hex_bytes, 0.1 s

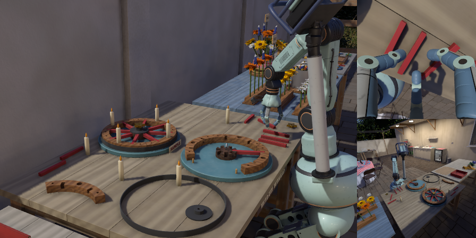R 455 668 1797, -1 100 -3, 49 3 87, 40, tips 0 -28 147, 24 14 146, -24 14 147. Base. Camera 753, 0 34 94, 100 -1 0

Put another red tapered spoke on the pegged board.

84B9298167E9807836B8D800800800800800800800800800800800800
